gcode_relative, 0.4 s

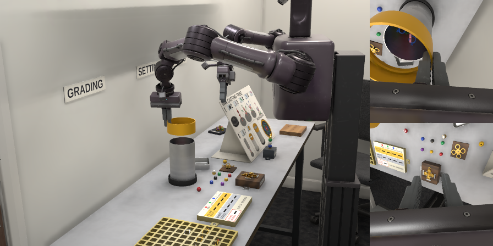R 342 -194 302, 0 45 -89, -3 -89 -45, 30. L 531 5 246, 1 -17 -99, 100 4 0, 2. Base. Camera 134 1566 696, 20 -94 -27, -98 -20 -2

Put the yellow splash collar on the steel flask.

T1 G91 G1 X0.0 Y0.7 Z0.1
T2 G91 G1 X3.7 Y-16.4 Z-26.7 A0.0 B0.0 C0.0 S0.0
